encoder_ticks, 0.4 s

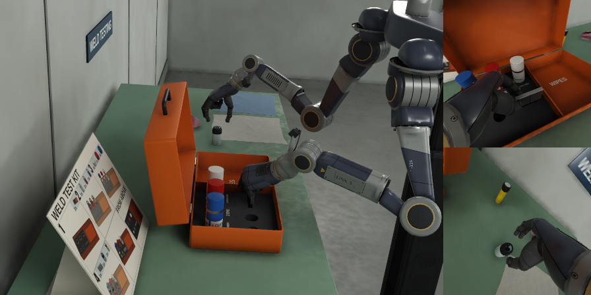R joints 38 32 -1 78 22 -79 -35, 526 -450 102, 0 0 -100, 100 0 0, 55, tips 15 12 125, 23 82 125, 7 82 125, -10 40 66, -21 39 60. L joints 94 27 -113 113 33 -52 31, 425 88 99, 1 -50 -86, -100 6 -5, 4, tips 15 -36 124, 22 -56 125, 7 -54 126, -10 -43 56, -22 -41 51. Torso joints 636. Base. Camera 569 1501 837, -3 -92 -40, -100 0 7
2481,2408,2042,2936,2302,1146,1644,55,15,12,125,23,82,125,7,82,125,-10,40,66,-21,39,60,3115,2354,757,3335,2422,1451,2403,4,15,-36,124,22,-56,125,7,-54,126,-10,-43,56,-22,-41,51,636,0,0,2048

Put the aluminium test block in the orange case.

2481,2408,2042,2936,2302,1146,1644,56,15,12,125,23,82,125,7,83,125,-10,40,66,-21,39,60,3087,2383,754,3324,2420,1481,2438,0,16,-67,109,20,-39,117,5,-36,115,-10,-43,56,-21,-41,51,636,0,0,2048
